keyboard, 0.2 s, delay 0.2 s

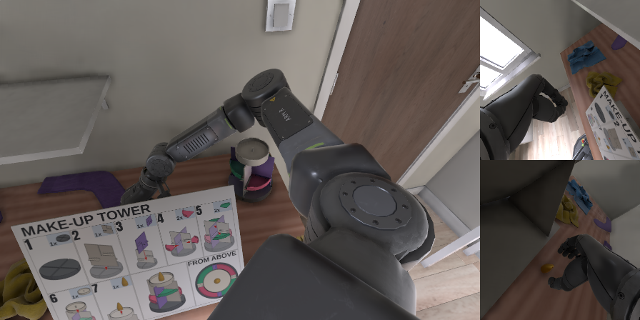R -282 596 338, 1 100 0, -92 1 -40, 59, tips 15 10 125, 21 84 125, 4 84 125, -12 85 122, -27 87 109. L -375 291 115, 0 100 0, 93 -1 36, 0, tips 13 -40 123, 23 -47 124, 7 -50 125, -10 -41 61, -21 -40 55. Base. Head -52 45. Camera 674, 0 71 70, 100 -1 0

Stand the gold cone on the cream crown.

L> index 0 -1 0
